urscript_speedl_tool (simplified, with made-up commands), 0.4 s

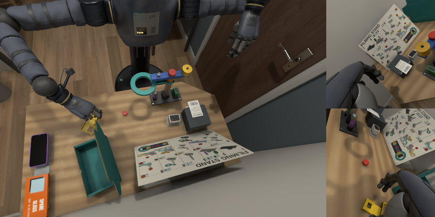R -256 716 245, 3 100 -1, 93 -3 -37, 58, tips 15 10 124, 24 83 125, 6 83 125, -10 40 66, -21 39 60. L 338 451 465, 0 100 0, 11 0 99, 56, tips 15 -11 124, 24 -82 126, 6 -82 125, -10 -40 66, -21 -39 60. Base. Camera 784, 11 92 36, 99 -12 0

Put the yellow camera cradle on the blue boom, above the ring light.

right: speedl(in_tool([-0.006, -0.006, 0.054, 0.00, 0.00, -0.01]), a=5)
right: rq_move(102)
right: set_thumb([0.000, 0.000, 0.000])
right: set_index([0.000, 0.000, 0.000])
right: set_middle([0.000, 0.000, 0.000])
right: set_ring([0.000, 0.000, 0.000])
right: set_little([0.000, 0.000, 0.000])
left: speedl(in_tool([0.000, 0.000, 0.000, 0.00, 0.00, 0.00]), a=5)
left: rq_move(105)
left: set_thumb([0.000, 0.000, 0.000])
left: set_index([0.000, 0.000, 0.000])
left: set_middle([0.000, 0.000, 0.000])
left: set_ring([0.000, 0.000, 0.000])
left: set_little([0.000, 0.000, 0.000])
set_base([0.000, 0.000, 0.000])
